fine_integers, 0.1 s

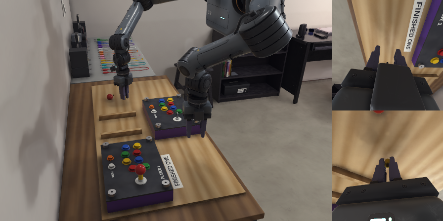R 464 -264 62, 0 0 -100, -76 -64 0, 14. L 268 297 141, 0 0 -100, 99 -16 0, 40. Base. Camera 597 1168 720, -22 -86 -46, -97 25 0
46415,-26365,6219,-28467,13228,-39,1352,26822,29748,14147,23916,20310,45,3982,0,0,0

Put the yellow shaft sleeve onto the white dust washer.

43400,-21578,8619,-28472,13218,-24,893,26784,29815,14156,23924,20316,52,3982,-7,14,0
